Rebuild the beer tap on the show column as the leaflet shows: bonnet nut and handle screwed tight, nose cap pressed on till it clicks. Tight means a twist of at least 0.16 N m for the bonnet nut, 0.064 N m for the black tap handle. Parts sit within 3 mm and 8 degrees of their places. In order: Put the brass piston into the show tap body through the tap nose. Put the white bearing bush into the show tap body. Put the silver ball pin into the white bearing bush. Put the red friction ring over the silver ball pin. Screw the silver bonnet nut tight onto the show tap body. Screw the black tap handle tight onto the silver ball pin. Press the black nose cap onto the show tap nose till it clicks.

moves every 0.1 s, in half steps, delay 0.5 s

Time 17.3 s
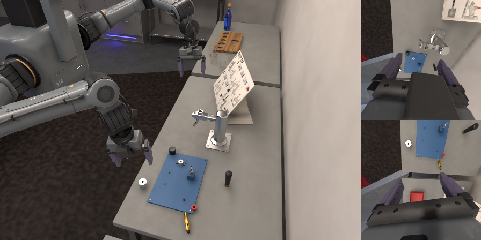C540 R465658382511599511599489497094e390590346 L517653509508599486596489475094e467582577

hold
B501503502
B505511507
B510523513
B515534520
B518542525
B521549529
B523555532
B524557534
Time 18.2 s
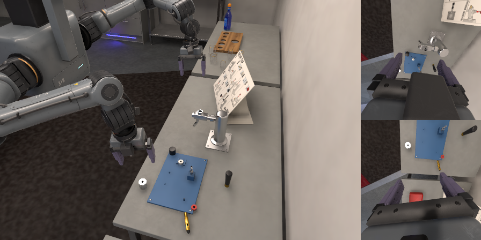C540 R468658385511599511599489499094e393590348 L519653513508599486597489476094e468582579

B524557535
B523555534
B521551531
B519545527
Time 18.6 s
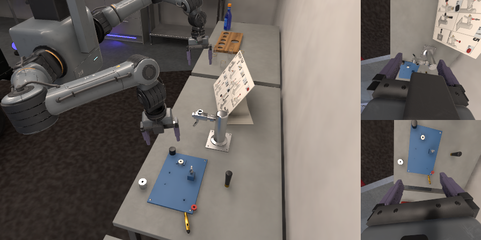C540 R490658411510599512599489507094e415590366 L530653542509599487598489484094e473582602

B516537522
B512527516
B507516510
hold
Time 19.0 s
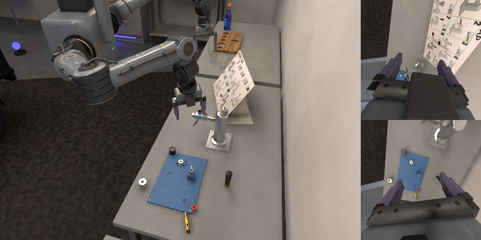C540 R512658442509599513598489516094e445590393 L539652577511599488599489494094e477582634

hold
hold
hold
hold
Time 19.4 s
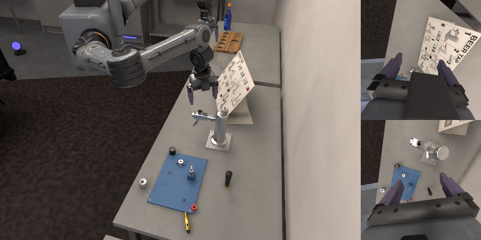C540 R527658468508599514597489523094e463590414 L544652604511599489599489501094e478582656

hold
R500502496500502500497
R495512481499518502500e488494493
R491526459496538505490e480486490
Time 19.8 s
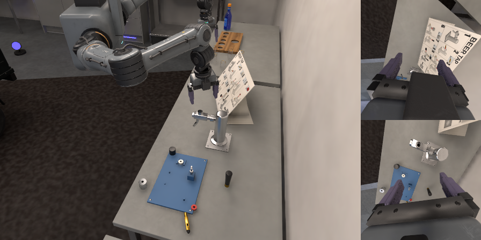C540 R527658469508599514597489524094e464590415 L544653605511599488599489501094e478582658

R487540436493558506500e470482483
R484552418493574506483e466486482
R479558409493582506500e466504477
R480558407492586503493e470524474
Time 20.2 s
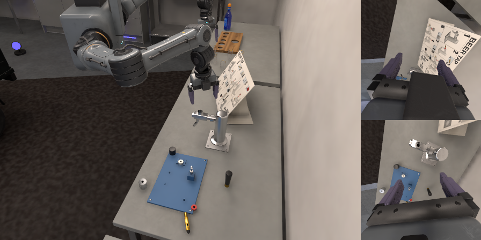C540 R527658469508599514597489523094e464591415 L544653605511599489599489501094e478582658

R480558407491586501500e471532475
R480560407490584498493e472532478
R482558408492584494500e472532480
R480558407490584492493e473530482
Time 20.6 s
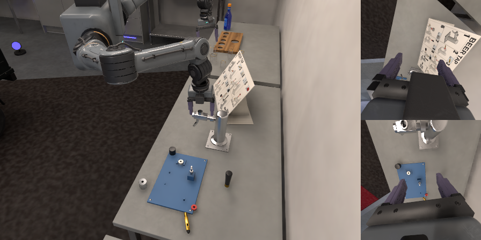C540 R524669453508600505596494473077e459587412 L544653605511599489599489501094e478582658

R480558407491584490500
R480558407492584488493
R480556407491584485500
R482556408490584483493
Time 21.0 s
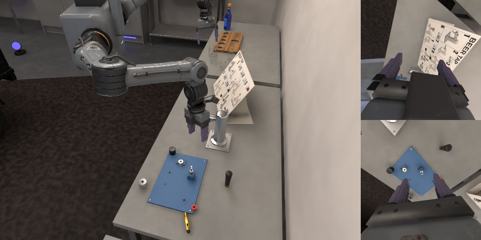C540 R519682432507600493559490420063e452594406 L544653605511599489599489501094e478582658

R482558408491582481500
R482556408490580478493
R480556407490582476500
R482558412491580475495
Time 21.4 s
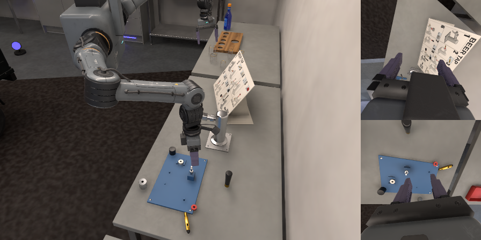C540 R515695411507598482497483402049e446601403 L544653605511599489599489501094e478582658

R486562425490578472500
R490564442491572470500
R494558467493556475500
R499546487494538482500
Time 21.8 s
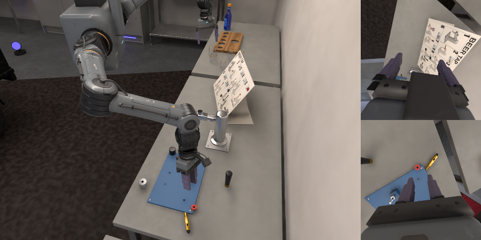C540 R511706393506596472443480420035e442607401 L544653605511599489599489501094e478582658

R503526499498520490500
hold
hold
R500516500
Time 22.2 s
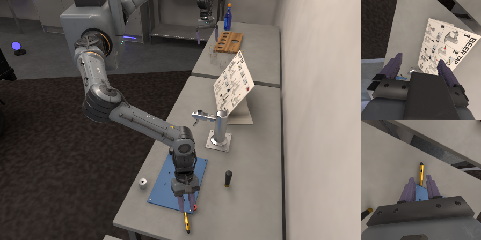C540 R507722375505592461404495474030e443613401 L544653605511599489599489501094e478582658

R502534501500500500500
R501540503
R502536501
R500530500
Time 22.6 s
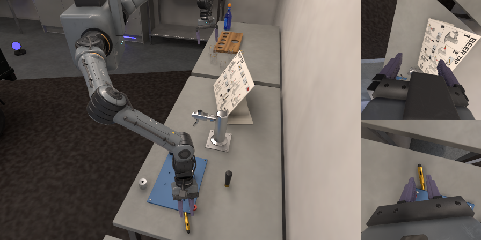C540 R507727374506591458401500487030e446616403 L544653605511599489599489501094e478582658

R500524500
R500512500
hold
hold
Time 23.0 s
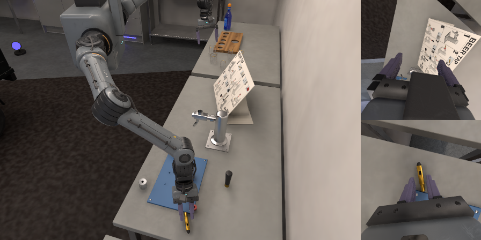C540 R507733374505591458401500487030e449618404 L544653605511599489599489501094e478582658

R500500500500500500470
hold
hold
hold
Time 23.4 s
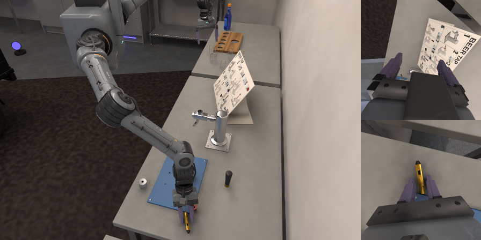C540 R507738374505591458401500487030e451621406 L544653605511599489599489501094e478582658

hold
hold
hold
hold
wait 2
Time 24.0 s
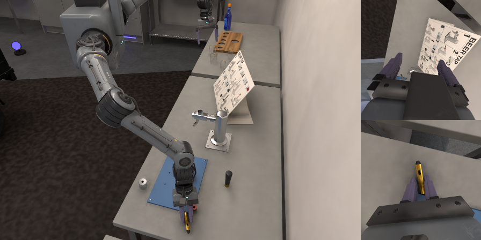C540 R507738374506591458401500487022e451621406 L544653605511599489599489501094e478582658

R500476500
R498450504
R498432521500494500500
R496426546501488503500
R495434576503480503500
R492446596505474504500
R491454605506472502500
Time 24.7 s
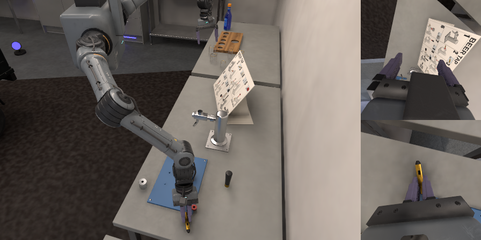C540 R507736374506591458401500487013e450620405 L544653606511599489599489501094e478582658

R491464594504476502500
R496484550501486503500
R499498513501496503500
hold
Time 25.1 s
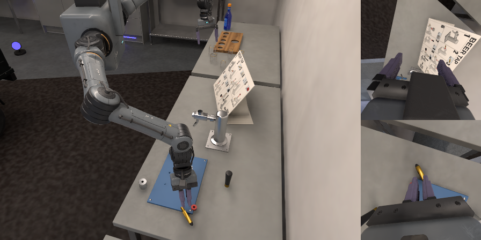C540 R506720384509591460403500478010e441614401 L544653605511599488599489501094e478582658

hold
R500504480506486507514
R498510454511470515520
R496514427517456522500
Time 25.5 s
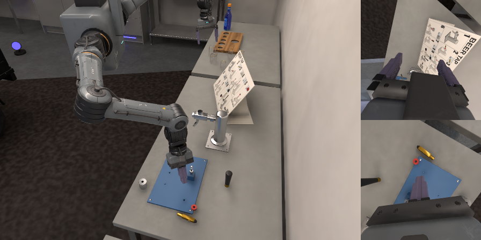C540 R505713402514592464408499462000e437612399 L544653606511599489599489501094e478582658

R494520415522446524530
R494530420527440524500
R494542437528438520500
R497544464522450514500
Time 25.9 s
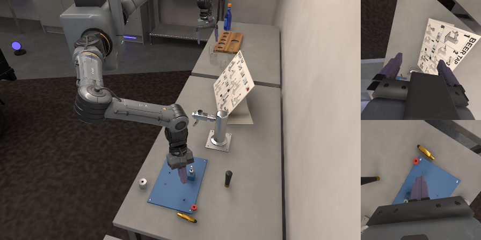C540 R505713401513593466410498457000e436612399 L544652606511599489599489501094e478582658

R498540488515466506500
R498524499507482503500
R498508499502494501500
hold
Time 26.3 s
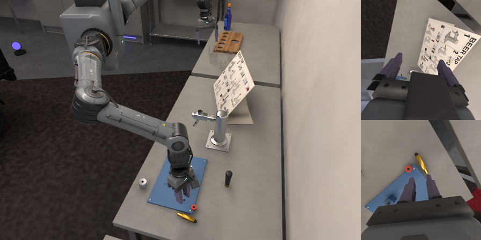C540 R503718383505599486434493425030e436613399 L544653605511599489599489501094e478582658

hold
R500518500
R502534501
R501540503
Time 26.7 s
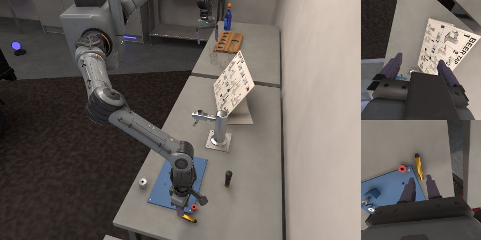C540 R503726379500600500457500410030e445616402 L544653605511599489599489501094e478582658

R500536500
R501530498
R500524500
R500514500
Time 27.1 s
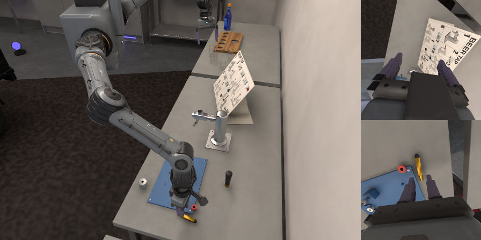C540 R503728378500600500458500409030e446617403 L544653605511599489599489501094e478582658

hold
hold
R500500500499500502470
hold
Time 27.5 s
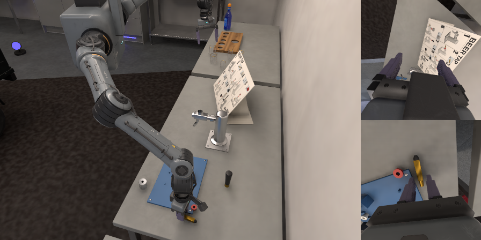C540 R503736379500600500458500409030e449621405 L544653605511599489599489501094e478582658

hold
hold
hold
hold
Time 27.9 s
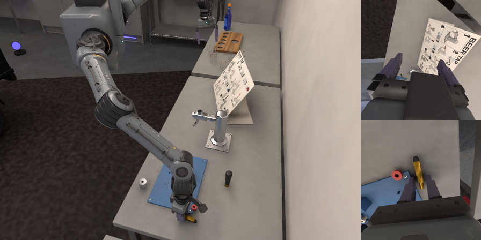C540 R503738379500600500458500409030e450622405 L544653605511599489599489501094e478582658

hold
hold
R500476500
R500450506503500499500e480466485
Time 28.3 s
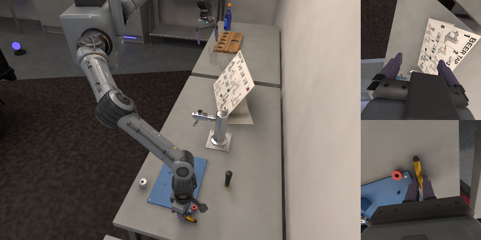C540 R503738379499600500458500409014e450622405 L544653605511599489599489501094e478582658

R499432528510500496500
R498426558520498493500
R492438588532496492500
R492450609539496490500
R492454618541496489500
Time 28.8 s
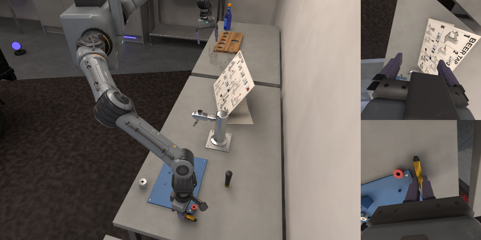C540 R503734379500600500458500409013e449621405 L544653606511599489599489501094e478582658

R493454621542496487500
R493456621543496485500
R492456618543496485500
R491460620545496486500
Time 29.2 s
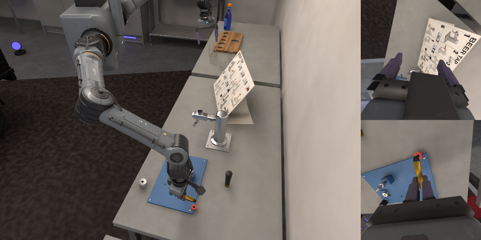C540 R502720394506598518460518410013e438613400 L544653605511599488599489501094e478582658

R492466622545498486500
R492472624543498485500
R491478622542498483500
R490486624544498483500
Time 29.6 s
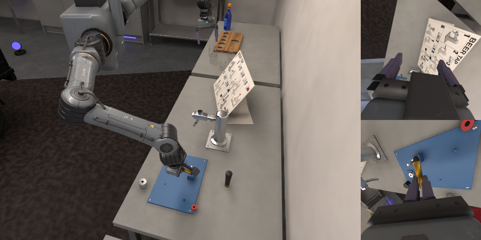C540 R501710420514587547466549420013e426612397 L544653605511599488599489501094e478582658

R488494623544498483500
R489500621542498483500
R490502619541498485500e564532512
R490504619541500485500e578544520
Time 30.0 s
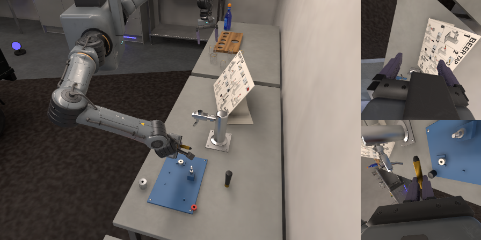C540 R499703447522566572475575439013e419613396 L544653605511599489599489501094e478582658

R492504614541500485500e581564529
R496506602538500486500e572578536
R509504584531500487500e561576541
R522502546520500493500
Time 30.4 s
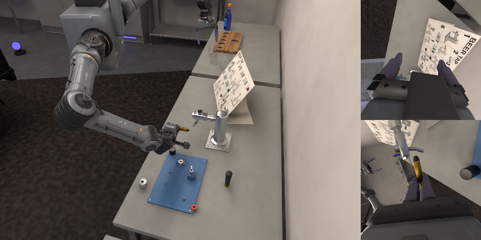C540 R498701471526541587485591462013e423616397 L544653605511599489599489501094e478582658

R532500511508502497500
R523500497
hold
hold
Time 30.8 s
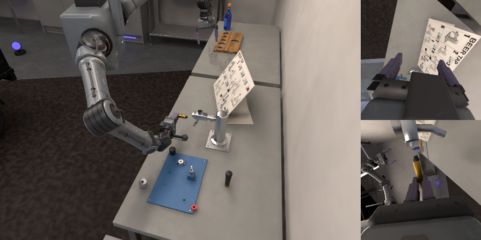C540 R497702498528507596497600494013e440629403 L544653605511599489599489501094e478582658

hold
R501500498
R505500498503498499500
R508500497
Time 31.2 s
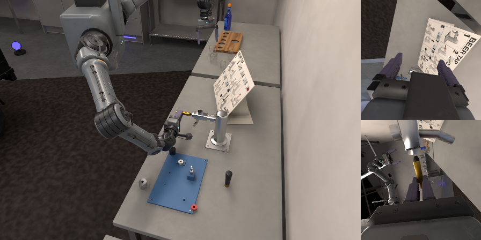C540 R502702501529501596500600500013e446636407 L544653605511599489599489501094e478582658

R510500498
R510500498
R510500498
R512500498
R512500498
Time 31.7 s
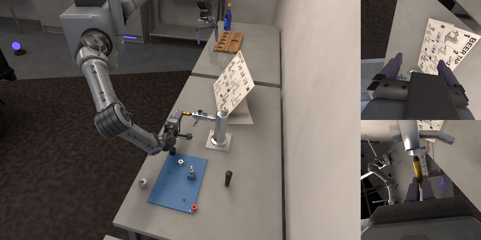C540 R502702501529500596500600500013e447636408 L544653605511599489599489501094e478582658

R510500498
R510500496
R510500496
R510500496
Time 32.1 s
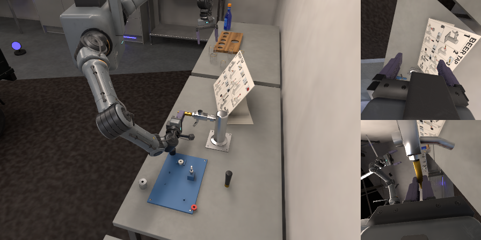C540 R505702501528499596500600501013e447637408 L544653605511599489599489501094e478582658

R510500498
R512500496
R510500496
R510500498
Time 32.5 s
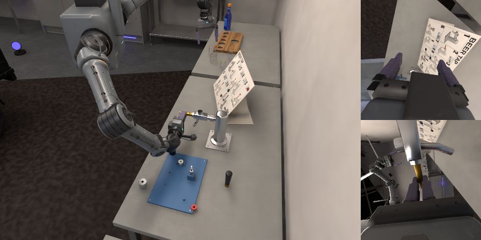C540 R507702500528499596500600501013e448637409 L544653605511599489599489501094e478582658

R510500498
R510500496
R512500496
R512500496
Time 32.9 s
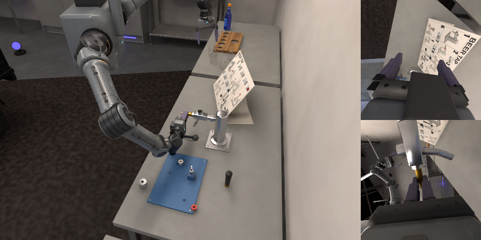C540 R509702499528499596500600501013e449638409 L544653605511599489599489501094e478582658

R510500498
hold
hold
hold
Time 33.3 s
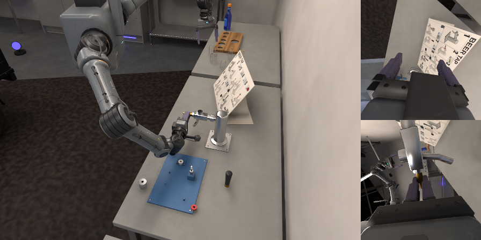C540 R511702499528499596500600501013e449638410 L544653605511599489599489501094e478582658

R500500500500500500515
R500500500500500500511
hold
hold
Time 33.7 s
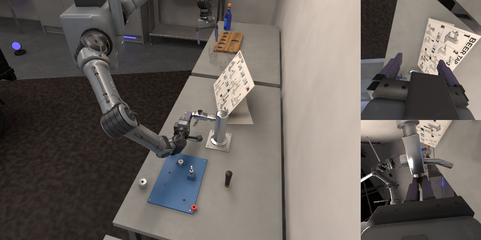C540 R514702498528499596500600501013e450638410 L544653605511599489599489501094e478582658

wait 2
R490500504
R471500512
R458500517
R456500518
R467500512
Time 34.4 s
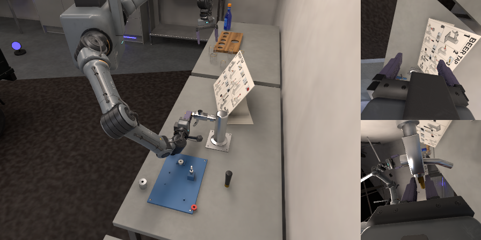C540 R514702498528499596500600501024e450638410 L544653605511599489599489501094e478582658

R485500505
hold
hold
R499500502500500500476
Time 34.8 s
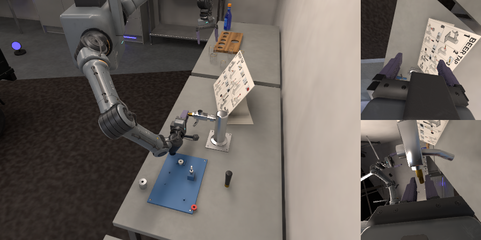C540 R508702500528499596500600501024e448638409 L544653605511599489599489501094e478582658

hold
R500500500
hold
hold
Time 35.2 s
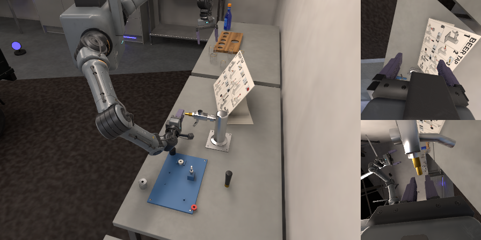C540 R504702502529499596500600501024e447637408 L544653605511599489599489501094e478582658

hold
hold
hold
R503500499e508494501
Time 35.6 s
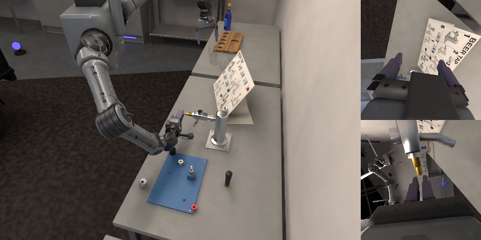C540 R504702502529499596500600501013e447637408 L544653605511599489599489501094e478582658

R507500499
R510500498
R510500498
R510500498
R510500498
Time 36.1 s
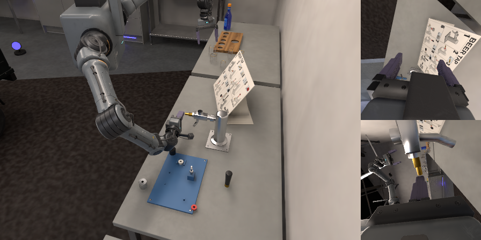C540 R504702502529499596500600501000e447637408 L544653605511599489599489501094e478582658

R510500498
R509500495
R510500496
R510500498
